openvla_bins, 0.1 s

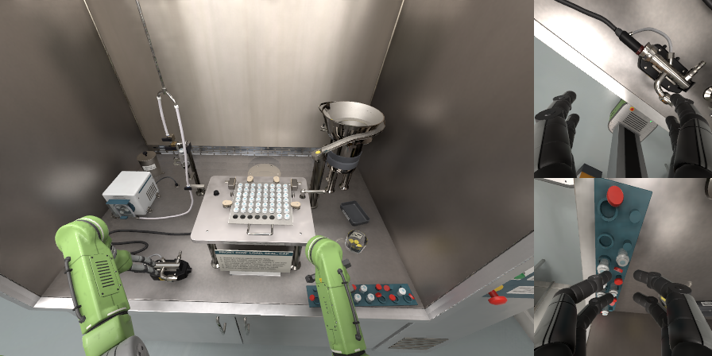R 253 353 728, 41 62 67, -23 -64 74, 29, tips 18 -23 147, 18 23 146, -18 22 146, -18 -22 146. L -433 325 667, 0 75 66, 82 -38 43, 126, tips 18 74 147, 18 -74 147, -18 -74 147, -18 74 147. Base. Head 0 41. Camera 826, 0 -75 -66

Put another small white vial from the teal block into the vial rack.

128 128 129 128 128 128 59 128 128 128 128 128 128 128 128 128 128 128 128 128 128 128 128 128 128 255 128 128 128 128 128 128 128 128 128 128 128 128 128 128 128 128 128
